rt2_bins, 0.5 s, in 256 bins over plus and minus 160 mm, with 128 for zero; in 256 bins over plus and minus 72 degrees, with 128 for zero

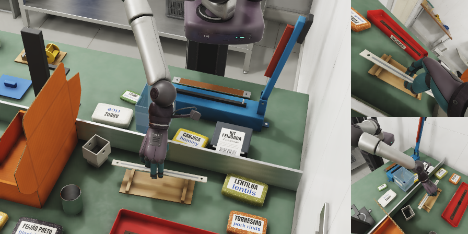R 661 -187 880, 1 0 -100, 98 -19 1, 15, tips 15 32 124, 23 62 126, 7 63 125, -10 42 56, -22 41 51. Base. Camera 1599 -179 2055, -70 2 -71, 0 100 4

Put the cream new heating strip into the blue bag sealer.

0 110 153 206 126 108 123 254 128 128 128 128 128 128 128 128 128 128 128 128 128 128 128 128 128 128
